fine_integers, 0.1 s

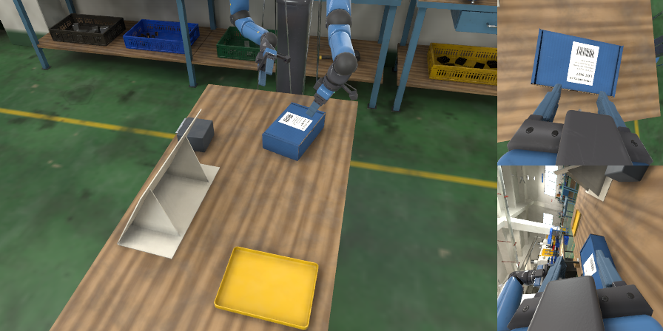R 515 17 184, 96 18 -23, -13 -45 -88, 60. L 658 247 169, -11 -39 -91, -96 27 0, 70. Base. Camera 1888 389 1027, -69 -23 -69, -29 96 -4
51498,1721,18354,-17790,9174,-12490,5958,65779,24739,16873,16787,-22183,3583,6964,0,0,0

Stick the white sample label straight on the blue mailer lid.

done
